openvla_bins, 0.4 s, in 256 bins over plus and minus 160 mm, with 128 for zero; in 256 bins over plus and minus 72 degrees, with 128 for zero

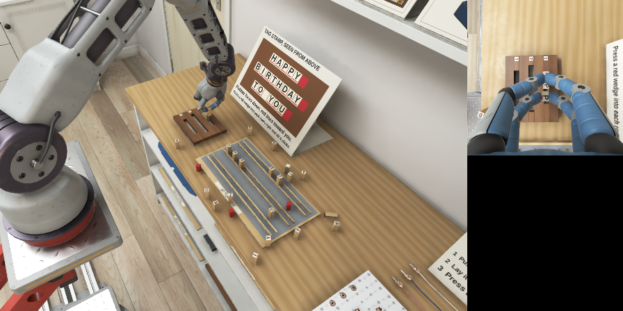R -96 -187 1218, -25 37 89, 84 -37 39, 0, tips 18 -5 145, 18 5 145, -18 11 146, -18 -12 146. Base. Camera 834, 1 -70 -72

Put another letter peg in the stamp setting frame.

128 139 139 129 128 128 0 128 128 128 128 128 128 128 128 128 128 128 128 128 128 128
